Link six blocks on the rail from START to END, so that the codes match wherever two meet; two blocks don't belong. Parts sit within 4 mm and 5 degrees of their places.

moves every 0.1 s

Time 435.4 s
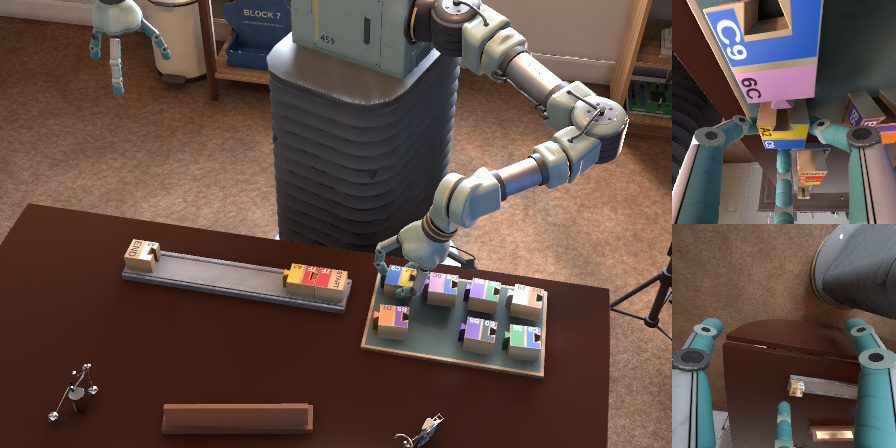C544 R398744618500600500585500448142t500418647i571541647m429541647e378711680 L530801528461591512519520404047t500534646i528482646m476486644e614735554

L501500501
Li485513494m511506496
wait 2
L501495501
L501488501t500487496i485514494
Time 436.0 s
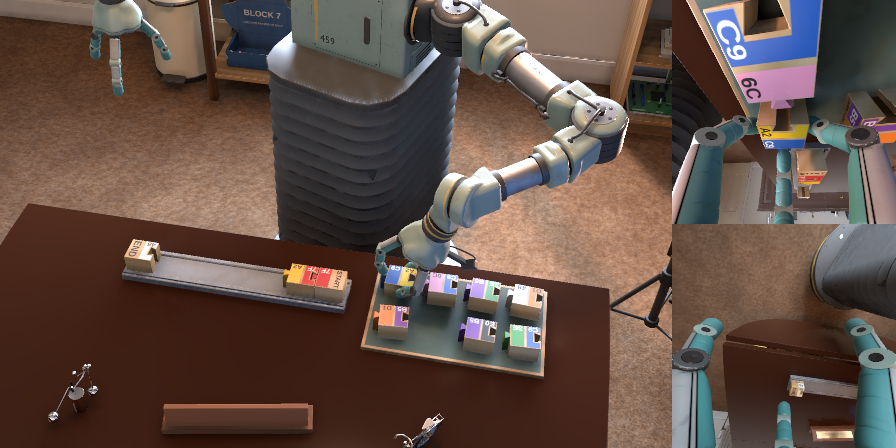C544 R398744618500600500585500448142t500418647i571541647m429541647e378711680 L530800528461591512519520404047t500533646i528482646m476486645e614735554

L500475501
L496461501
L480454501500499500500e486485489
L461455502i485515494m511505496e472485480
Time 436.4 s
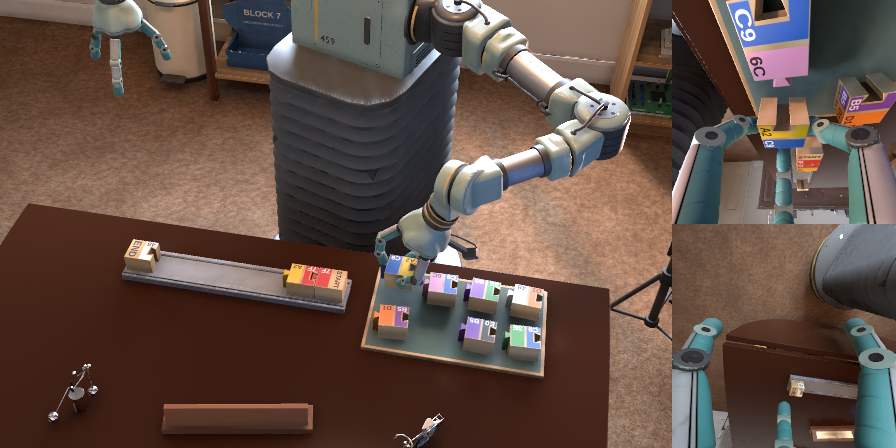C544 R398744618500600500585500448142t500418647i571541647m429541647e378711680 L529792528461591512519520404046t500533646i528482646m476486645e614732553

L440466503501498501500
L426478503502497502500
L418489503502496502500
L416494503502496503500t500487496i486514493m509505496
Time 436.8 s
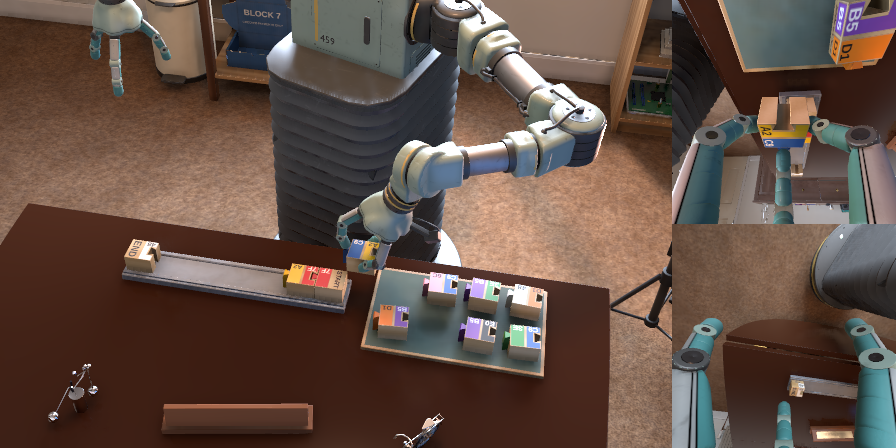C544 R398744618500600500585500448142t500418647i571541647m429541647e378711680 L509783528459591512521522405046t500533646i529483647m477486645e599730544

L417498504502496502500
L420500504501496503500
L429505504501497502500
L440510503500497502500
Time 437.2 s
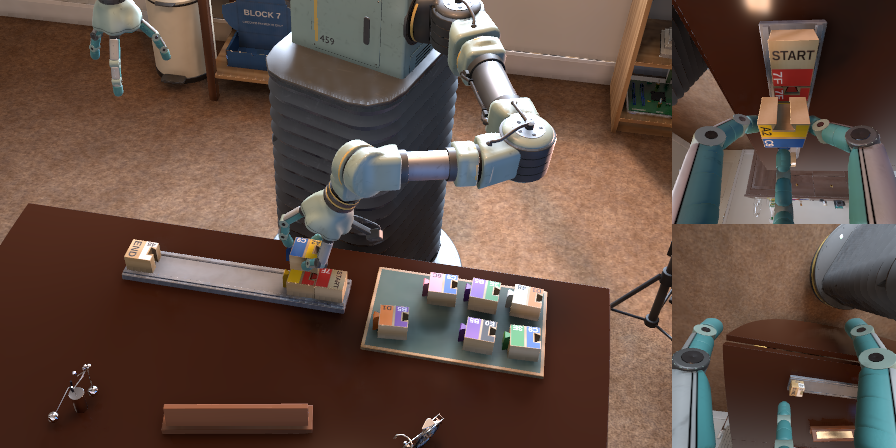C544 R398744618500600500585500448142t500418647i571541647m429541647e378710680 L483783529457589512524525406046t500534646i529483646m477486645e578732538

L457512503
L472511502500499501500
L486507501
L495503501
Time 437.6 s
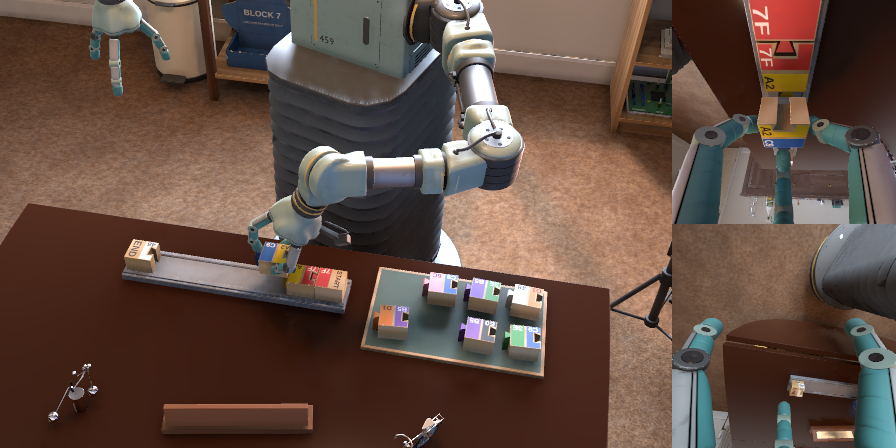C544 R397744618500600500585500448142t500418647i571541647m429541647e378711681 L472787530456589512526525407046t500534646i529483646m477486645e567735536

hold
hold
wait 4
L502498500
Li486515494m508505497
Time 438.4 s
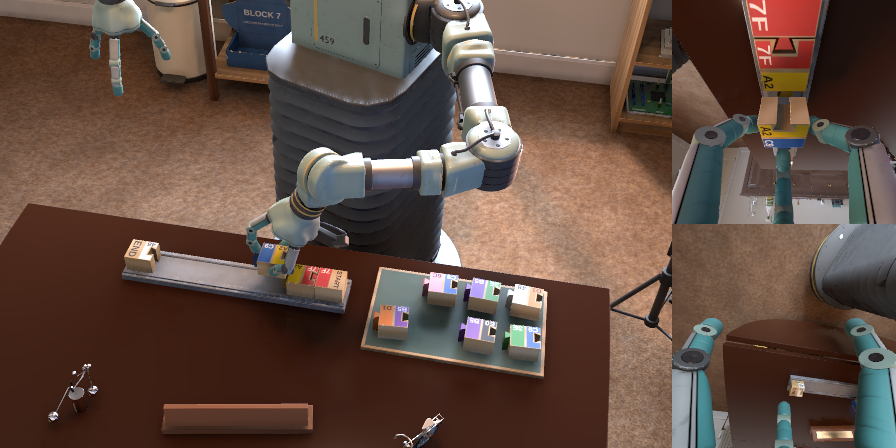C544 R398744618500600500585500448142t500418647i571541647m429541647e378711681 L471788530456589512526525407046t500534646i529483646m477486645e567735536

hold
hold
L501499501
hold
hold
Lm506505497
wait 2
L500499501
L500500501499500500500
L499502501
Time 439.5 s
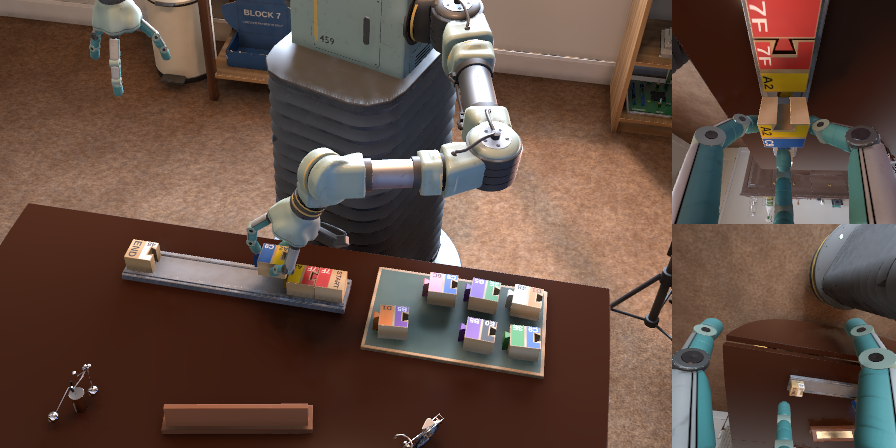C544 R398744618500600500585500448142t500418647i571541647m429541647e378711681 L471788530456589512526525407046t500534646i529483646m477486645e567735536

L500503501498500501500
L501504501
L502504501
hold
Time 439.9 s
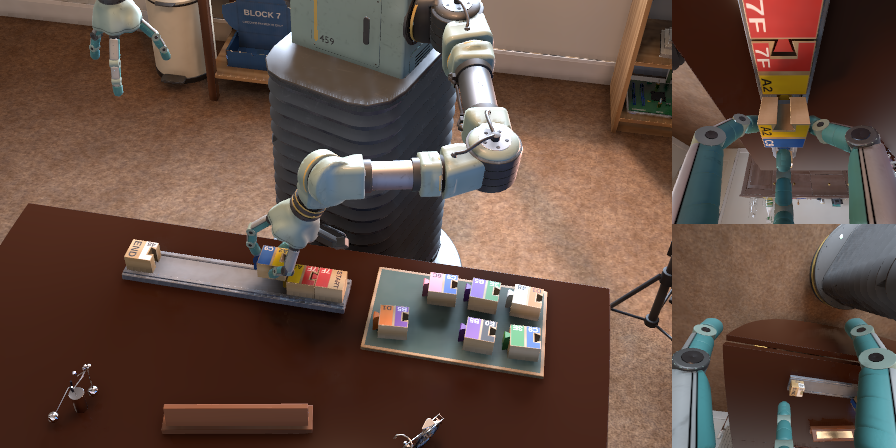C544 R398744618500600500585500448142t500418647i571541647m429541647e378711681 L471789530455589510525524406046t500534646i529483646m477486645e567736536

L502502501499500500500t501487496m505504498
L502501501
L502502501499500500500
L502504501
